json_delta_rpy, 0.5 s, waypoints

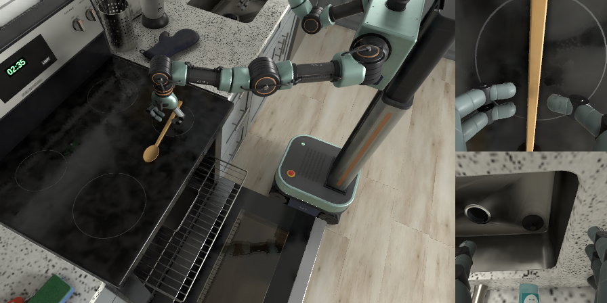R 658 -238 990, 44 0 -90, 0 100 0, 126, tips 0 -75 146, 12 74 147, -12 74 147. L 633 553 936, 2 2 -100, -99 -12 -2, 32, tips 0 25 129, 12 -24 131, -12 -24 131. Camera 167 1137 1834, 20 -52 -83, -90 -42 5

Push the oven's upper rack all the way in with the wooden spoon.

{"right": {"position": {"x": 0.1, "y": 0.1, "z": -0.3}}, "left": {"position": {"x": 0.2, "y": 1.3, "z": -22.8}, "rotation": {"roll": 0.3, "pitch": -0.1, "yaw": 0.0}, "grip": 0.26, "index": {"index_x": 0.0, "index_y": 0.5, "index_z": 0.3}, "middle": {"middle_x": 0.0, "middle_y": 0.5, "middle_z": 0.3}}}
